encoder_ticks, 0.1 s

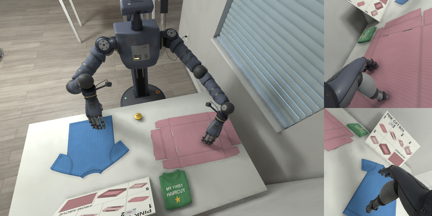R joints 46 49 -16 116 51 -104 31, 525 -311 926, 0 0 -100, 100 0 0, 96, tips 15 -12 123, 21 106 124, 4 106 125, -13 107 122, -28 104 102. L joints 73 25 -45 31 81 -72 -56, 732 290 797, 1 0 -100, -64 76 -1, 84, tips 15 3 125, 21 -97 125, 4 -96 125, -12 -98 122, -28 -98 106. Torso joints 551. Base. Camera 987 -128 1677, -50 18 -85, 27 96 5
2570,2601,1861,3372,2628,870,2401,96,15,-12,123,21,106,124,4,106,125,-13,107,122,-28,104,102,2882,2338,1532,2402,2966,1234,1412,84,15,3,125,21,-97,125,4,-96,125,-12,-98,122,-28,-98,106,551,0,0,2048

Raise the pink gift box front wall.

2572,2600,1859,3371,2627,868,2401,96,15,-12,123,21,106,124,4,106,125,-13,107,122,-28,104,102,2844,2376,1533,2492,2964,1228,1457,85,15,3,125,21,-97,125,4,-98,125,-12,-98,122,-28,-98,105,551,0,0,2048
